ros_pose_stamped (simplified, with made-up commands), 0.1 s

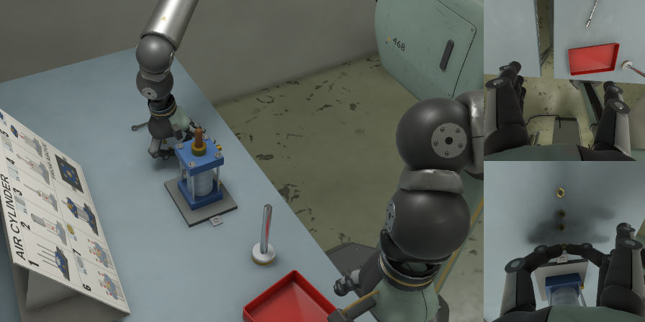R 520 -292 30, -17 -1 -99, -98 -9 17, 4, tips 0 -12 129, 23 85 142, 0 10 131, -23 86 142. L 536 401 341, 0 0 -100, 0 -100 0, 126, tips 0 76 145, 23 -74 147, 0 -74 147, -23 -74 147. Base. Camera 866 606 996, -35 -60 -72, -88 47 4
right_pose: {position: {x: 0.5196, y: -0.2921, z: 0.0297}, orientation: {x: 0.737, y: -0.670, z: -0.058, w: 0.062}}
right_gripper: {position: 0.0038}
right_thumb: {thumb_x: 0.0000, thumb_y: -0.0117, thumb_z: 0.1292}
right_index: {index_x: 0.0230, index_y: 0.0850, index_z: 0.1424}
right_middle: {middle_x: 0.0000, middle_y: 0.0097, middle_z: 0.1312}
right_ring: {ring_x: -0.0230, ring_y: 0.0858, ring_z: 0.1421}
left_pose: {position: {x: 0.5365, y: 0.4008, z: 0.3405}, orientation: {x: 1.000, y: 0.000, z: -0.001, w: 0.000}}
left_gripper: {position: 0.1261}
left_thumb: {thumb_x: 0.0000, thumb_y: 0.0757, thumb_z: 0.1449}
left_index: {index_x: 0.0230, index_y: -0.0741, index_z: 0.1465}
left_middle: {middle_x: 0.0000, middle_y: -0.0741, middle_z: 0.1465}
left_ring: {ring_x: -0.0230, ring_y: -0.0741, ring_z: 0.1465}
base: {forward: 0.0000, left: 0.0000, turn_left: 0.000}

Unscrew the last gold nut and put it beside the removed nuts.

right_pose: {position: {x: 0.5195, y: -0.2925, z: 0.0099}, orientation: {x: 0.714, y: -0.695, z: -0.060, w: 0.060}}
right_gripper: {position: 0.0000}
right_thumb: {thumb_x: 0.0000, thumb_y: -0.0058, thumb_z: 0.1259}
right_index: {index_x: 0.0230, index_y: 0.0858, index_z: 0.1419}
right_middle: {middle_x: 0.0000, middle_y: -0.0001, middle_z: 0.1259}
right_ring: {ring_x: -0.0230, ring_y: 0.0882, ring_z: 0.1405}
left_pose: {position: {x: 0.5364, y: 0.4008, z: 0.3405}, orientation: {x: 1.000, y: 0.000, z: -0.001, w: 0.001}}
base: {forward: 0.0000, left: 0.0001, turn_left: 0.000}
